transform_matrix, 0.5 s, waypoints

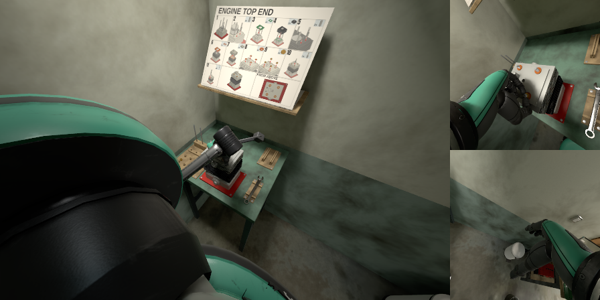R 378 -440 493, 0 0 -100, 100 0 0, 96, tips 15 -12 123, 21 106 124, 4 106 125, -13 107 122, -28 104 102. L 345 330 184, 0 0 -100, -51 -86 0, 2, tips 18 -34 106, 19 -58 107, 6 -43 72, -10 -40 64, -21 -39 57. Base. Head 43 45. Camera 64 56 641, 51 48 -71, 68 -73 -1
right matrix: 0.000 1.000 0.000 0.378 1.000 0.000 0.000 -0.440 0.000 0.000 -1.000 0.493; gripper: 0.096; thumb: 0.015 -0.012 0.123; index: 0.021 0.106 0.124; middle: 0.004 0.106 0.125; ring: -0.013 0.107 0.122; little: -0.028 0.104 0.102
left matrix: 0.859 -0.512 -0.002 0.345 -0.512 -0.859 -0.002 0.330 0.000 0.003 -1.000 0.184; gripper: 0.002; thumb: 0.018 -0.034 0.106; index: 0.019 -0.058 0.107; middle: 0.006 -0.043 0.072; ring: -0.010 -0.040 0.064; little: -0.021 -0.039 0.057
base: 0.000 0.000 0.000
head: 0.751 0.784

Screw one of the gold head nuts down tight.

left matrix: 0.539 -0.843 -0.003 0.347 -0.843 -0.539 0.000 0.331 -0.002 0.003 -1.000 0.183; gripper: 0.000; thumb: 0.018 -0.039 0.104; index: 0.020 -0.051 0.104; middle: 0.006 -0.043 0.066; ring: -0.010 -0.040 0.058; little: -0.020 -0.039 0.053
